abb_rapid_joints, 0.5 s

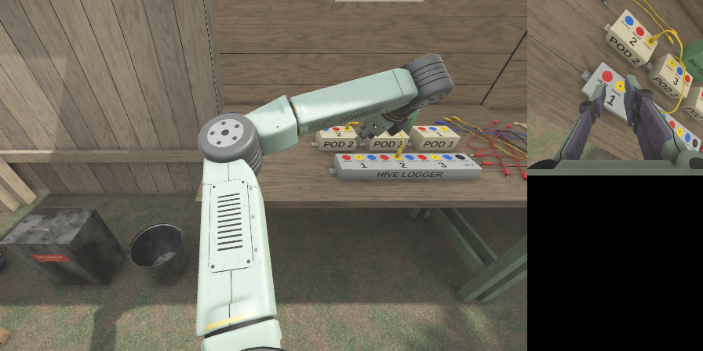R joints -14 105 77 91 112 94 -114, 815 -285 171, 62 1 -79, 50 -78 39, 26. Torso joints 613. Base. Head 0 40. Camera 241 0 502, 77 0 -64, 0 -100 0
MoveAbsJ [-14.3,104.9,77.4,91.2,112.2,93.8,-114.1], vmax, fine, tool0;
g_MoveTo 25.9;
Set_torso [612.9];
Set_base [0.0,0.0,0.0];
Set_head [0.0,40.1];

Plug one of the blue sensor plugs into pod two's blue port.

MoveAbsJ [-18.9,102.8,73.3,88.5,105.4,95.2,-112.9], vmax, fine, tool0;
